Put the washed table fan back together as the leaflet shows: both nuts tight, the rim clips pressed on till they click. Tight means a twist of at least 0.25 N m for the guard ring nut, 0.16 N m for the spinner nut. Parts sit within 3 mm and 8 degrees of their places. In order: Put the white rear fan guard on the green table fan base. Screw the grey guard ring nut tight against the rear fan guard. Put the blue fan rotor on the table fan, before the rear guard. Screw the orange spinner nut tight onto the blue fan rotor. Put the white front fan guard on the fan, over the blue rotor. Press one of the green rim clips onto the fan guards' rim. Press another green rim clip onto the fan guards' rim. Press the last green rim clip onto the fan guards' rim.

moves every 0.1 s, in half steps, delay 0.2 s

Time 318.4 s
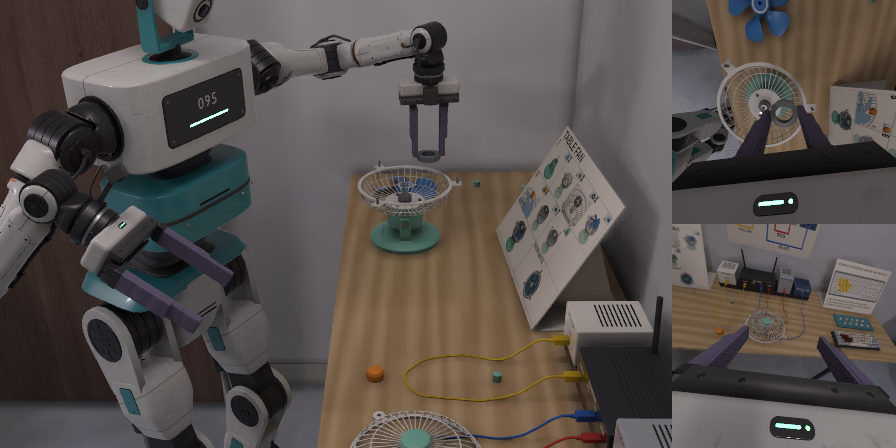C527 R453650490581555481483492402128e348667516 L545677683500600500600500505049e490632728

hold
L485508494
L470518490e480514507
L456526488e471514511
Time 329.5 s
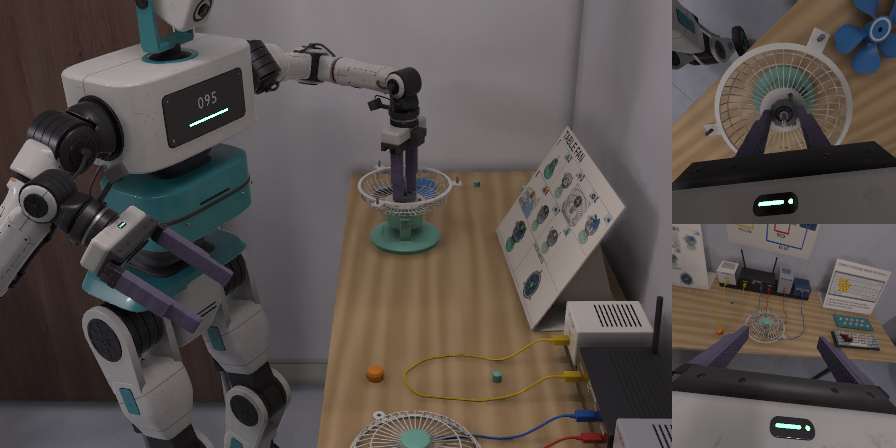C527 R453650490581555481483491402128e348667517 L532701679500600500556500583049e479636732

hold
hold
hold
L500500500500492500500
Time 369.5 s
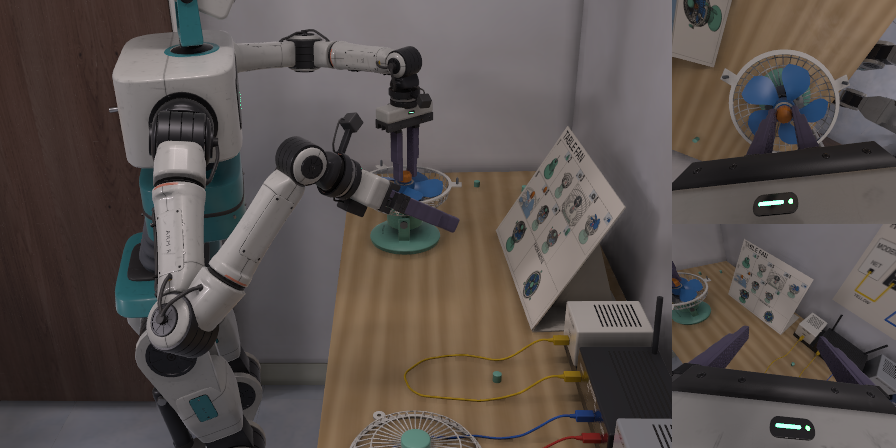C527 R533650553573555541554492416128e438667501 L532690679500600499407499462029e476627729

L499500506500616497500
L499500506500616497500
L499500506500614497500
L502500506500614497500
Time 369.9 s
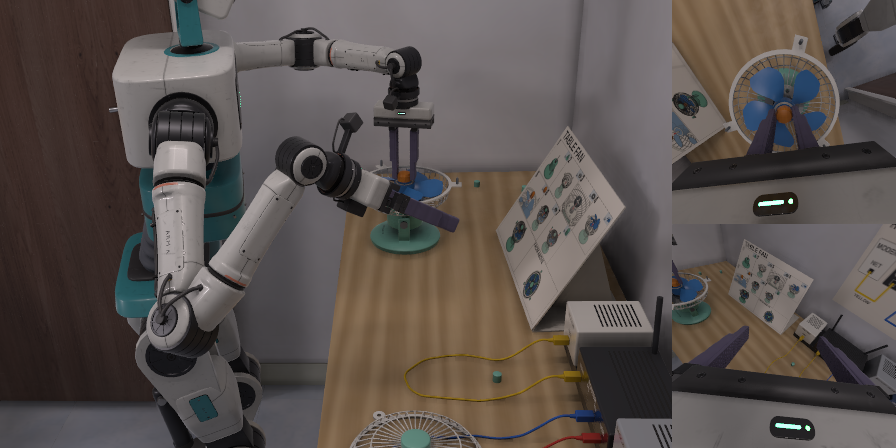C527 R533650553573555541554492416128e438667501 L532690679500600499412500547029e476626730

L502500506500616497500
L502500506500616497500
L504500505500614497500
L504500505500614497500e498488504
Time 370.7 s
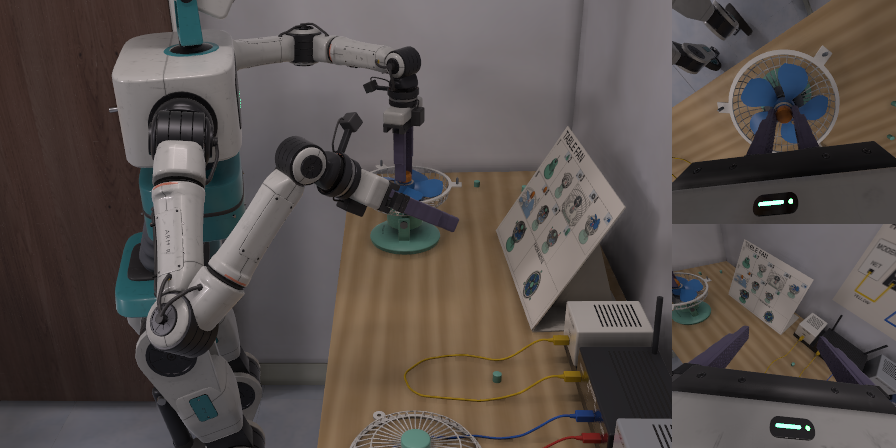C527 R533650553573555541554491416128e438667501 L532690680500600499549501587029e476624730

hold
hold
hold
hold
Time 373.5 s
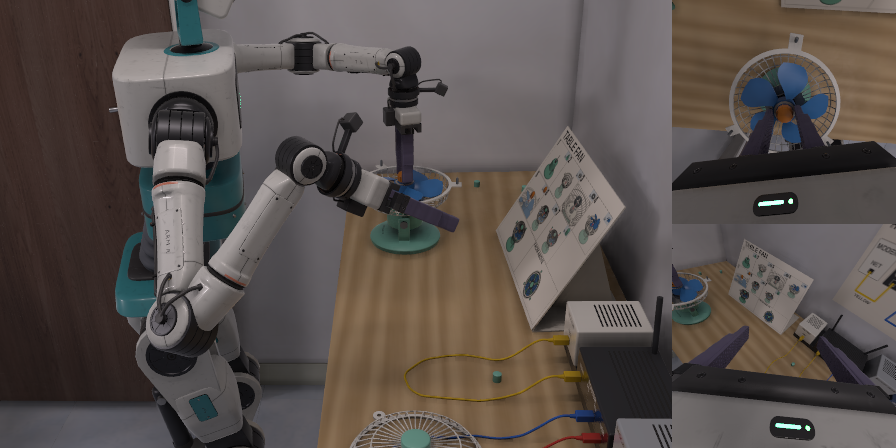C527 R533650553573555541554491416128e437667501 L532690680500600499539499408039e475630730

L499500498501386502500
L499500498501386502500
L500500500500394500478
L503500500500434500500
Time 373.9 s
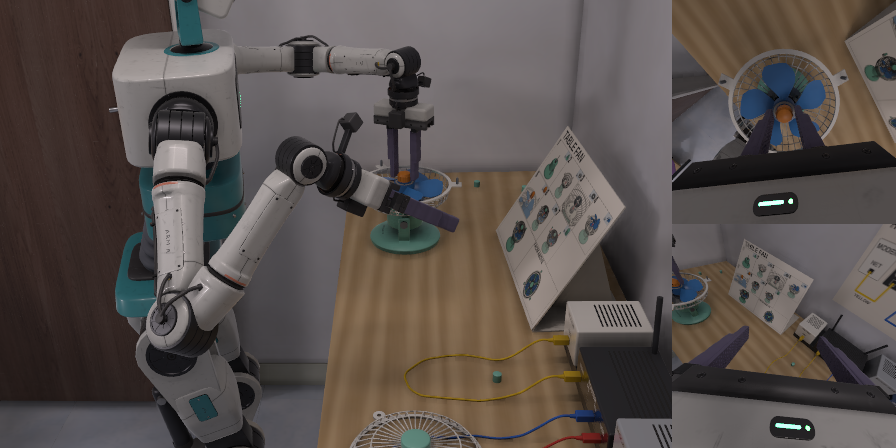C527 R533650553573555541554491416128e437667501 L532690680500600499595500470039e475632729

L500500500498476501500
hold
hold
hold
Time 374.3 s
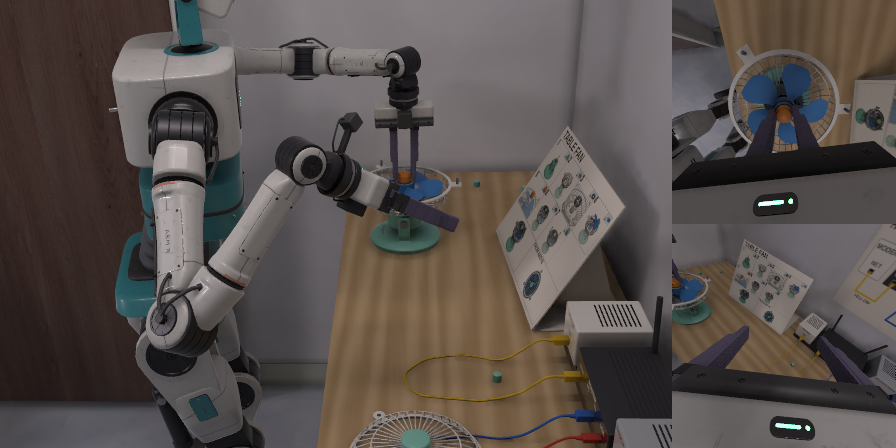C527 R533650553573555541554491416128e437667501 L532690680500600499600500500030e475633729

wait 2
L500500500500550500500
L500500500502598499500
L500500500502612499500
L500500500499614498500
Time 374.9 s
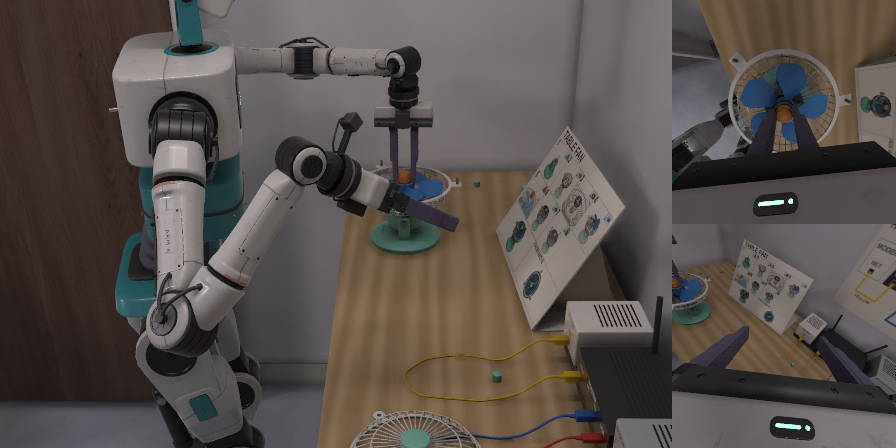C527 R533650553573555541554491416128e437667501 L532690680500600499593500464030e475632729

L500500500499614498500
L498500501499614498500
L498500501499614498500
L498500501500614500500e500488503
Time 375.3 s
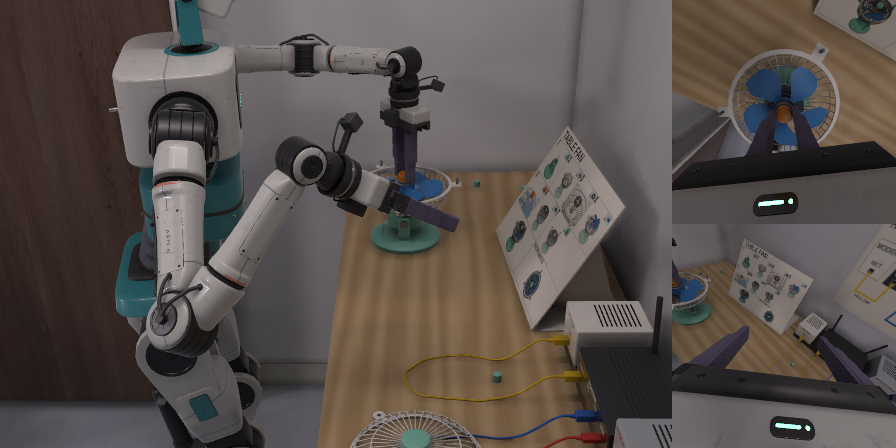C527 R533650553573555541554492416128e437667501 L532690680500600499533499406030e476630729

L498500501500616500500
L497500502499616498500
L498500504499614498500
L498500504502614499500
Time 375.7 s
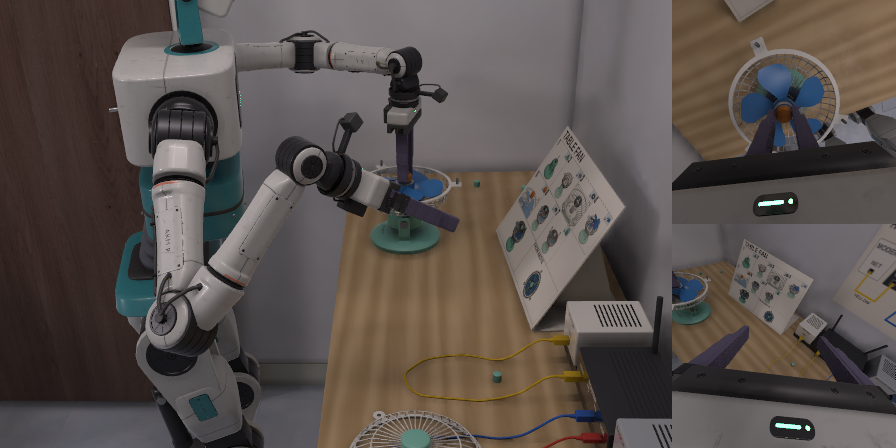C527 R533650553573555541554492416128e437667501 L532690679500600499448499414030e476628729

L498500504502614499500
L498500504502614499500
L499500506502614499500
L499500506502614499500
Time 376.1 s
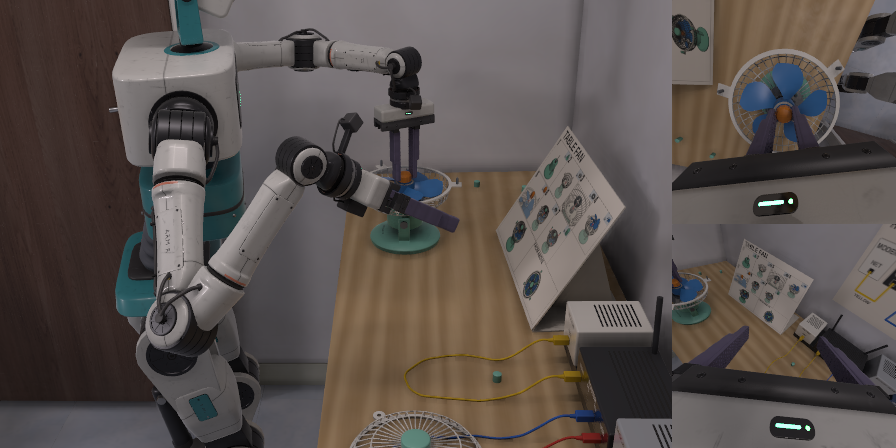C527 R533650553573555541554492416128e437667501 L532690679500600498401499484030e476627730

L501500504500614497500
L501500504500614497500
L501500504500614497500
L502500503500614497500
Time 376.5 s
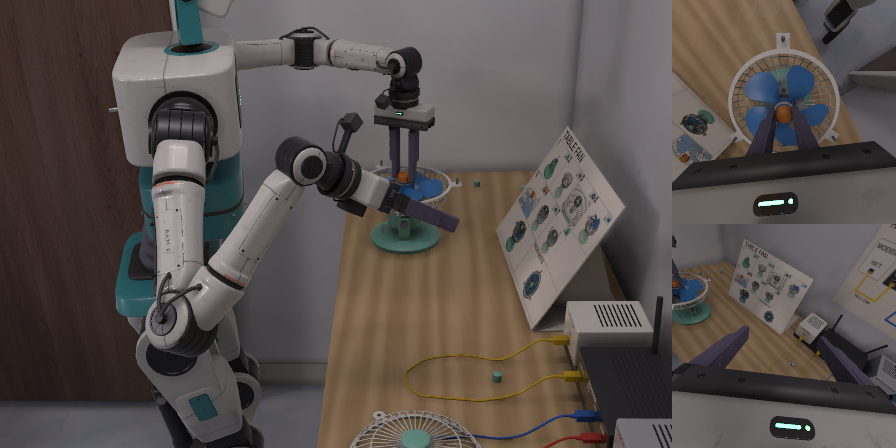C527 R533650553573555541554492416128e437667501 L532690679499600499425500566030e476626730

L502500503500614497500
L502500503500614497500
L502500503499614498500
L502500503499606498515
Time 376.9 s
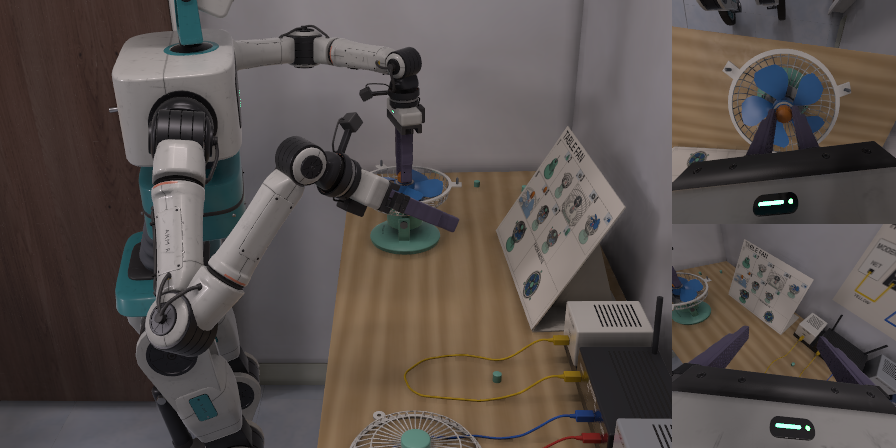C527 R533650553573555541554491416128e437667501 L532690679499600500502500600030e476625730

L504500502499566498509
L503500500499522498500
hold
hold
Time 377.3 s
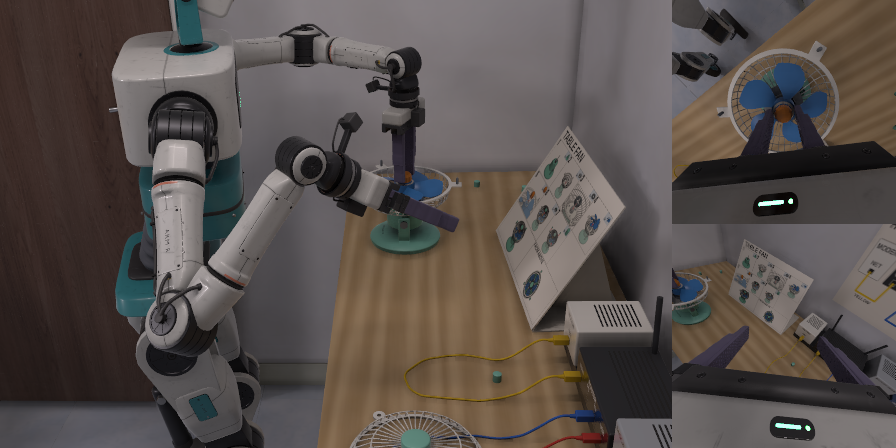C527 R533650553573555541554491416128e437667501 L532690680500600499551501586045e476624730

L500500500500500500500
L500500500500492500500
L500500500500452500500
L500500500500408500500
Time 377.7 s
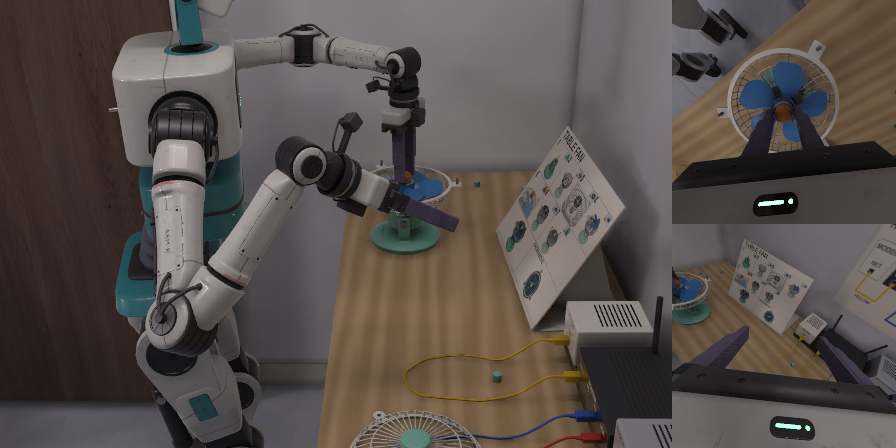C527 R533650553573555541554491416128e437667501 L532690680500600499548501587039e476624730

L498500501501390502500
L498500501500386503500e502500499
L500500500498386501500
L500500500500386500500
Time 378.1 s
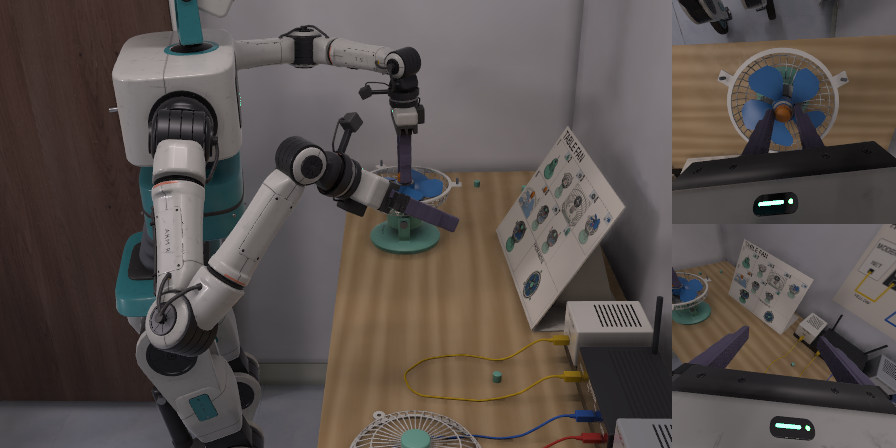C527 R533650553573555541554491416128e437667501 L532690680500600499474500597039e476625730

L500500500500386500500
L500500500498386501500
L500500500498386501500
L500500500501384502500
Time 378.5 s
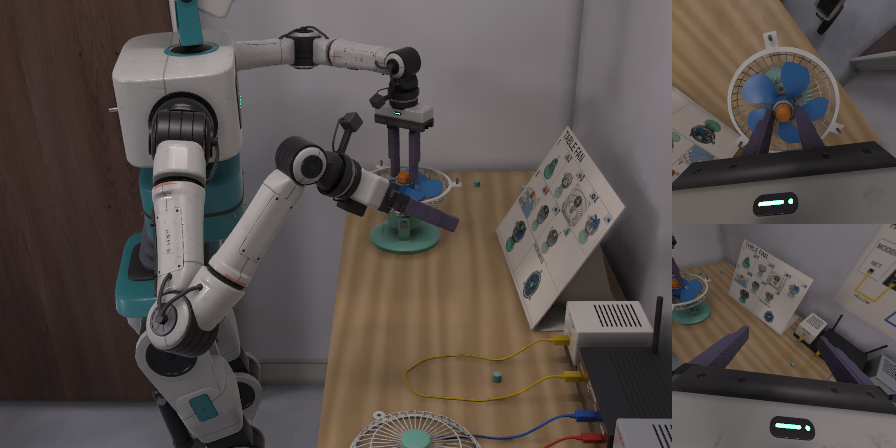C527 R533650553573555541554491416128e438667501 L532690680500600499409500542039e476626730

L499500498501386502500
L500500500500386500500
L500500500500386500500
L500500500498386501500e500500500
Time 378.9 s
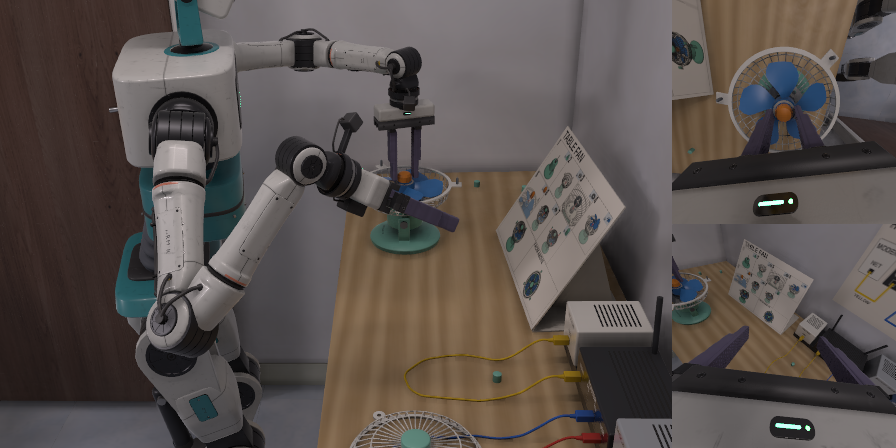C527 R533650553573555541554491416128e438667501 L532690680500600499410500457039e476628730

L502500499498386501500
L500500500500386500500
L500500500501386502500
L500500500501386502500
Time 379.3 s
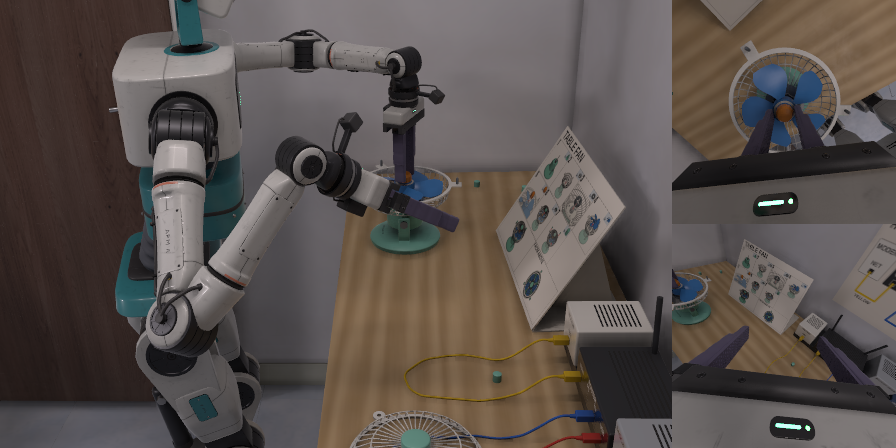C527 R533650553573555541554491416128e437667501 L532690680500600499474499403039e475628730

L500502500500386500500
L500500500500386500500
L500498500500384500500
L500500500500386503500
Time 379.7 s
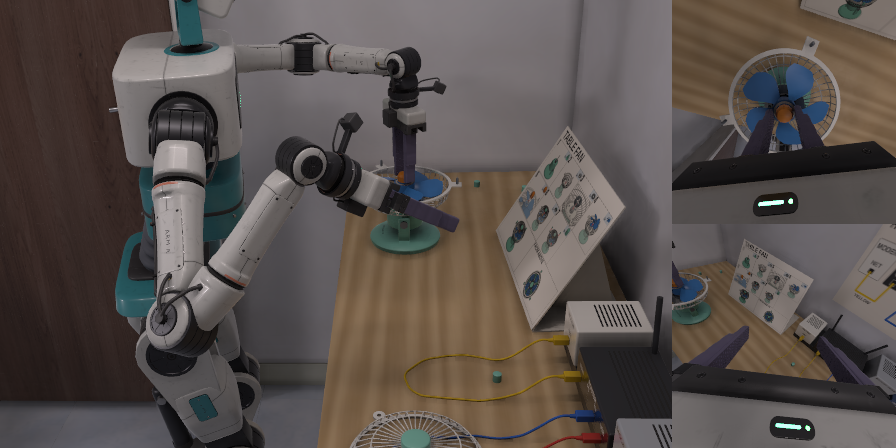C527 R533650553573555541554491416128e437667501 L532690680500600499557499418039e475630729

L500502500500386503500
L500500500501394502479
L500500500500434500500
hold
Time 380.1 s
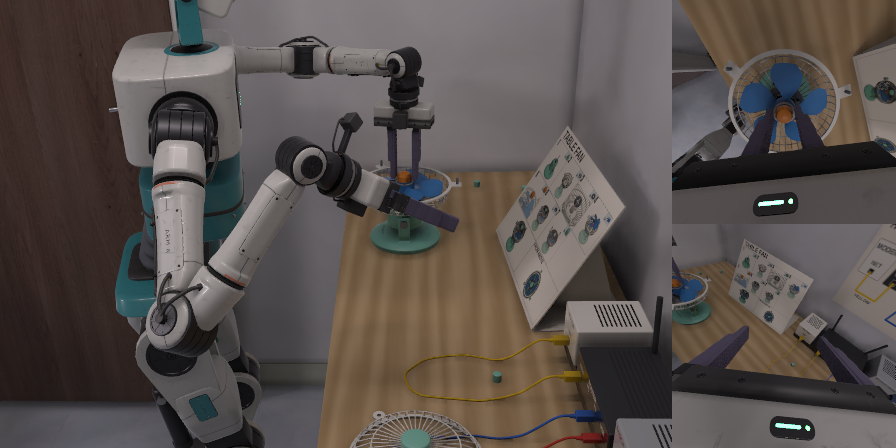C527 R533650553573555541554491416128e437667501 L532690680500600499599500489039e475632729

L500500500500496500500
hold
hold
hold
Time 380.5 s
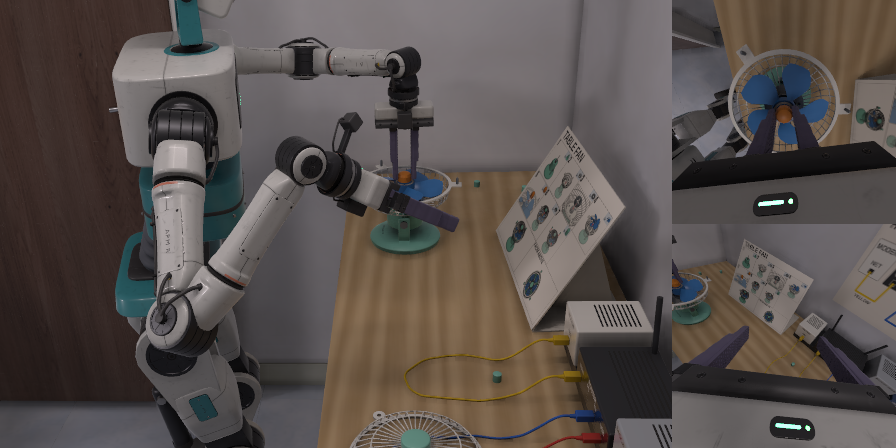C527 R533650553573555541554491416128e437667501 L532690680500600499600500500030e475632729

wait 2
L500500500500550500500
L500500500500598500500
L500500500500612497500
L499500498500614497500
L499500498499614498500
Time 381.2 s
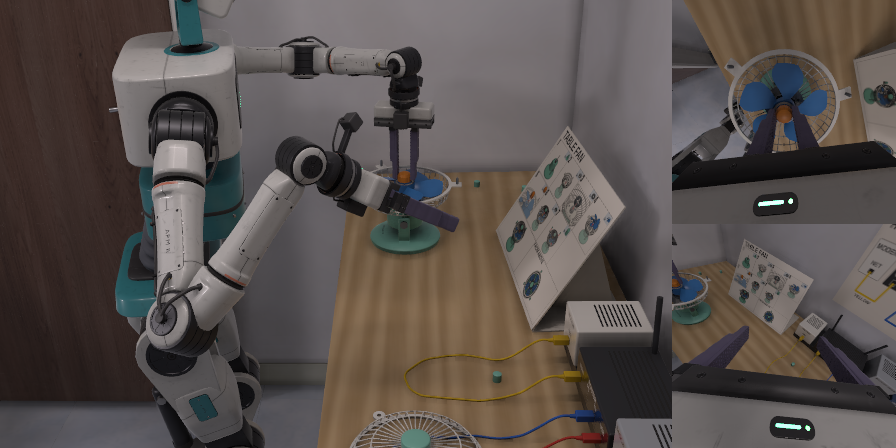C527 R533650553573555541554491416128e437667501 L532690680500600499589500454030e475631729

L497500500500614500500
L497500500500616500500
L498500501499616498500
L497500502499614498500
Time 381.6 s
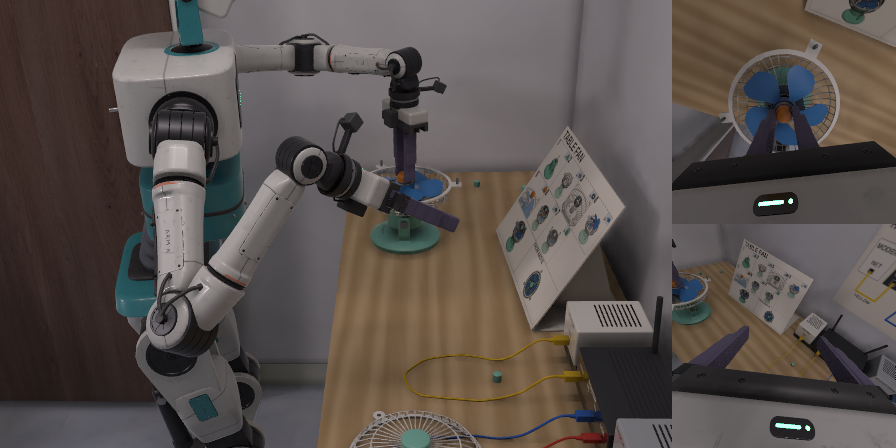C527 R533650553573555541554491416128e437667501 L532690680500600499522499403030e476629729

L497500502500614500500
L497500502500614500500
L498500504500614500500
L498500504502614499500
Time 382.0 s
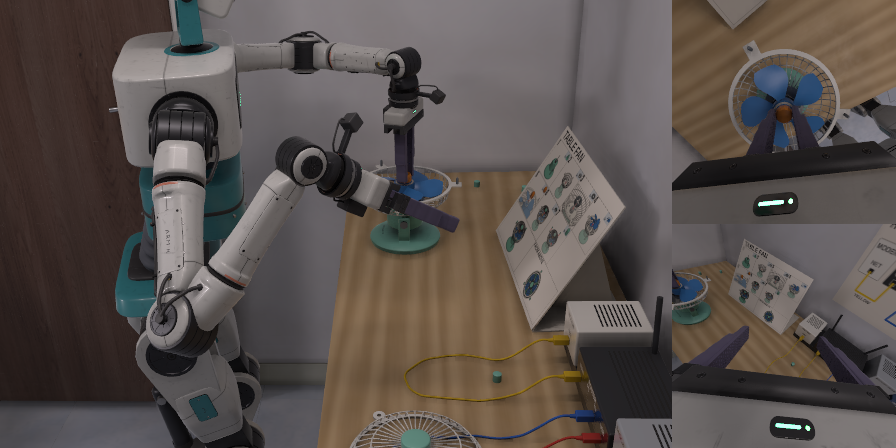C527 R533650553573555541554492416128e437667501 L532690679500600499439499420030e476628729

L498500504502614499500
L499500506502614499500
L499500506502614499500
L501500504500614497500
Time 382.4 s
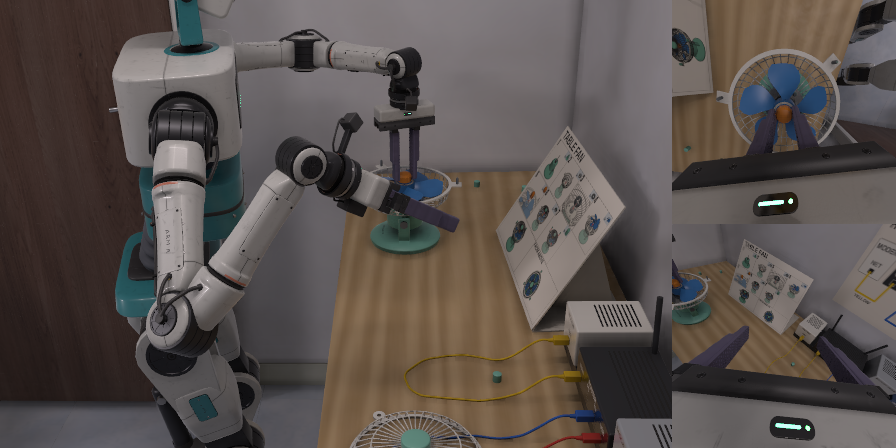C527 R533650553573555541554492416128e437667501 L532690679500600499400499495030e476627729

L502500506500614497500
L502500506500614497500
L504500505500614497500e500490503
L504500505500614497500
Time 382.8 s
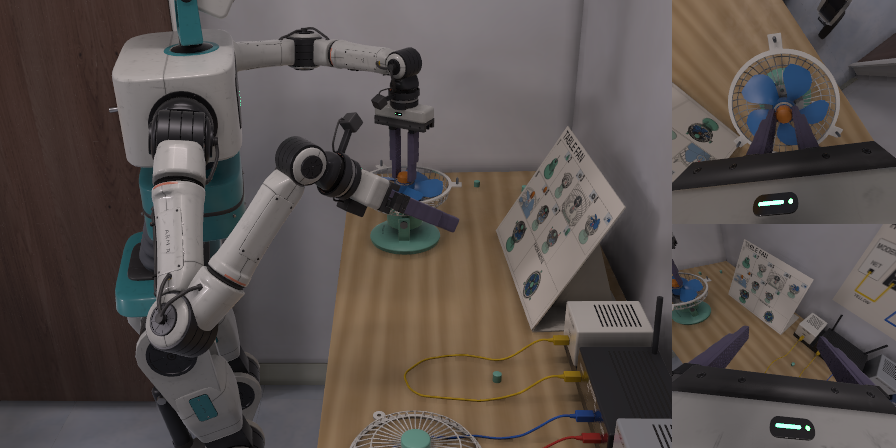C527 R533650553573555541554491416128e437667501 L532690679499600499432500574030e476626730

L502500503499614496500
L502500503499614496500
L504500502499606498514
L504500502500566500509
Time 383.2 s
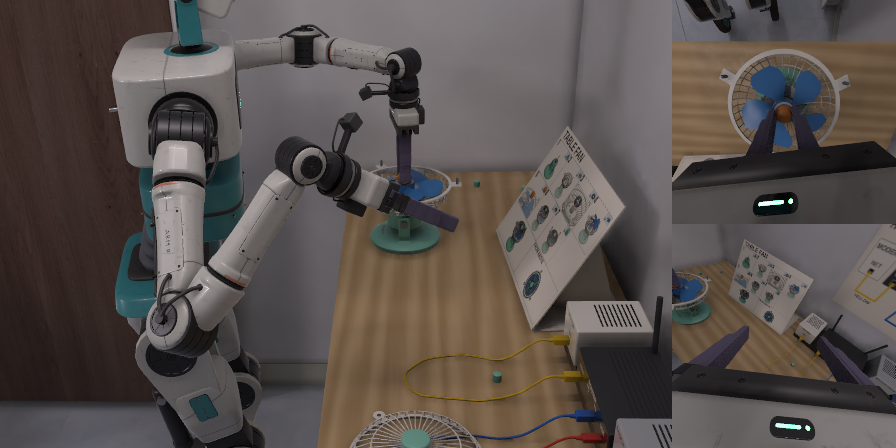C527 R533650553573555541554492416128e438667501 L532691679500600499513501599030e476624730

hold
hold
L500500500
hold
